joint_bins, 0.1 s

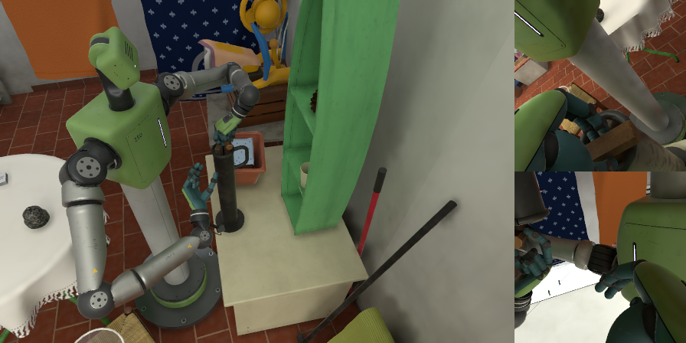R joints 46 48 -77 116 -2 61 -62, 313 5 597, 14 74 66, -92 34 -19, 69, tips 15 5 124, 24 89 125, 7 89 125, -10 40 66, -21 39 59. L joints 52 68 -44 131 122 -98 -73, 277 234 536, 2 2 -100, 74 67 2, 21, tips 15 -26 124, 24 -61 126, 6 -62 125, -10 -43 56, -22 -42 51. Camera 741 -643 1411, -24 64 -73, 94 35 0

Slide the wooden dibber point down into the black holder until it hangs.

128 128 128 128 128 128 128 184 128 128 128 128 128 128 128 128 128 128 128 128 128 128 128 128 126 127 128 127 128 129 16 128 128 128 128 128 128 128 128 128 128 128 128 128 128 128
